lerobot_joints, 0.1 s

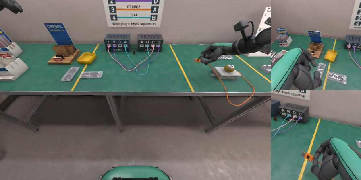R joints 106 73 -92 87 102 -46 26, 633 -343 101, 4 47 -88, 99 -10 -1, 0, tips 18 39 107, 20 50 109, 7 45 63, -10 43 56, -22 42 51. L joints 101 69 -45 107 70 -98 76, 547 329 321, 26 -33 -91, -78 -63 1, 4, tips 17 -33 107, 18 -61 107, 6 -43 74, -10 -40 66, -22 -39 59. Torso joints 155. Base. Head 0 35. Camera 192 0 390, 65 0 -76, 0 -100 0
{"right_j1.pos": 106.4, "right_j2.pos": 72.7, "right_j3.pos": -92.2, "right_j4.pos": 87.4, "right_j5.pos": 102.1, "right_j6.pos": -46.5, "right_j7.pos": 25.6, "right_grip.pos": 0, "right_thumb_x.pos": 18.1, "right_thumb_y.pos": 39.0, "right_thumb_z.pos": 107.3, "right_index_x.pos": 19.7, "right_index_y.pos": 50.2, "right_index_z.pos": 108.7, "right_middle_x.pos": 6.8, "right_middle_y.pos": 45.0, "right_middle_z.pos": 62.7, "right_ring_x.pos": -9.9, "right_ring_y.pos": 43.2, "right_ring_z.pos": 56.1, "right_little_x.pos": -21.6, "right_little_y.pos": 42.0, "right_little_z.pos": 51.1, "left_j1.pos": 101.2, "left_j2.pos": 68.9, "left_j3.pos": -45.5, "left_j4.pos": 107.2, "left_j5.pos": 70.4, "left_j6.pos": -98.2, "left_j7.pos": 75.7, "left_grip.pos": 4, "left_thumb_x.pos": 17.5, "left_thumb_y.pos": -33.0, "left_thumb_z.pos": 106.6, "left_index_x.pos": 18.5, "left_index_y.pos": -61.3, "left_index_z.pos": 107.4, "left_middle_x.pos": 5.8, "left_middle_y.pos": -43.2, "left_middle_z.pos": 74.0, "left_ring_x.pos": -10.3, "left_ring_y.pos": -40.1, "left_ring_z.pos": 65.9, "left_little_x.pos": -21.7, "left_little_y.pos": -39.2, "left_little_z.pos": 59.4, "t1.pos": 155.1, "forward.pos": 0.0, "left.pos": 0.0, "turn_left.pos": 0.0, "pan.pos": -0.1, "tilt.pos": 35.4}

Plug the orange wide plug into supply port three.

{"right_j1.pos": 106.4, "right_j2.pos": 72.7, "right_j3.pos": -92.2, "right_j4.pos": 87.3, "right_j5.pos": 102.2, "right_j6.pos": -46.5, "right_j7.pos": 25.5, "right_grip.pos": 0, "right_thumb_x.pos": 19.1, "right_thumb_y.pos": 49.6, "right_thumb_z.pos": 101.3, "right_index_x.pos": 21.4, "right_index_y.pos": 40.8, "right_index_z.pos": 102.0, "right_middle_x.pos": 6.8, "right_middle_y.pos": 45.0, "right_middle_z.pos": 62.8, "right_ring_x.pos": -10.0, "right_ring_y.pos": 43.2, "right_ring_z.pos": 56.1, "right_little_x.pos": -21.2, "right_little_y.pos": 42.0, "right_little_z.pos": 51.1, "left_j1.pos": 101.2, "left_j2.pos": 68.8, "left_j3.pos": -45.5, "left_j4.pos": 107.2, "left_j5.pos": 70.3, "left_j6.pos": -98.3, "left_j7.pos": 75.8, "left_grip.pos": 5, "left_thumb_x.pos": 17.3, "left_thumb_y.pos": -32.4, "left_thumb_z.pos": 106.6, "left_index_x.pos": 18.5, "left_index_y.pos": -61.0, "left_index_z.pos": 107.3, "left_middle_x.pos": 5.8, "left_middle_y.pos": -43.3, "left_middle_z.pos": 74.3, "left_ring_x.pos": -10.4, "left_ring_y.pos": -40.1, "left_ring_z.pos": 65.5, "left_little_x.pos": -21.2, "left_little_y.pos": -39.7, "left_little_z.pos": 58.7, "t1.pos": 155.2, "forward.pos": 2.6, "left.pos": 6.2, "turn_left.pos": 0.0, "pan.pos": -0.1, "tilt.pos": 35.3}
